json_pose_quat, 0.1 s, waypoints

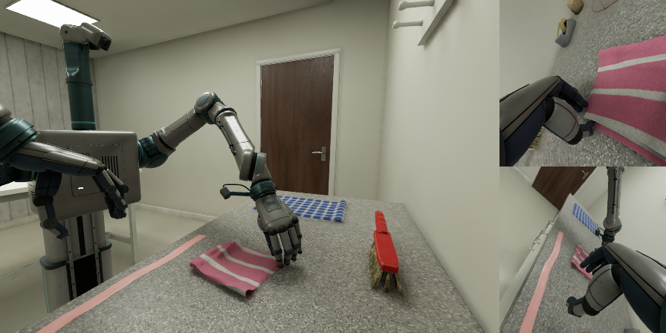R 464 -152 1061, 15 11 -98, 11 99 13, 60, tips 15 10 122, 21 85 123, 4 85 123, -12 85 120, -28 86 105. L 652 139 925, 13 15 -98, -79 61 -1, 28, tips 15 -26 122, 21 -69 123, 4 -69 123, -13 -70 119, -27 -71 108. Camera 878 -296 1193, -57 81 -13, 82 57 0
{"right": {"position": [0.464, -0.152, 1.061], "rotation": [0.073, 0.060, 0.994, 0.060], "gripper": 0.060, "thumb": [0.015, 0.010, 0.122], "index": [0.021, 0.085, 0.123], "middle": [0.004, 0.085, 0.123], "ring": [-0.012, 0.085, 0.120], "little": [-0.028, 0.086, 0.105]}, "left": {"position": [0.652, 0.139, 0.925], "rotation": [0.094, -0.437, 0.893, 0.040], "gripper": 0.028, "thumb": [0.015, -0.026, 0.122], "index": [0.021, -0.069, 0.123], "middle": [0.004, -0.069, 0.123], "ring": [-0.013, -0.070, 0.119], "little": [-0.027, -0.071, 0.108]}}

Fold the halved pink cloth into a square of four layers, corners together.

{"right": {"position": [0.465, -0.151, 1.061], "rotation": [0.071, 0.059, 0.994, 0.064], "little": [-0.028, 0.087, 0.105]}, "left": {"position": [0.652, 0.140, 0.922], "rotation": [0.093, -0.437, 0.894, 0.041], "gripper": 0.026, "thumb": [0.016, -0.029, 0.121], "middle": [0.004, -0.068, 0.123], "ring": [-0.013, -0.066, 0.119], "little": [-0.027, -0.068, 0.108]}}
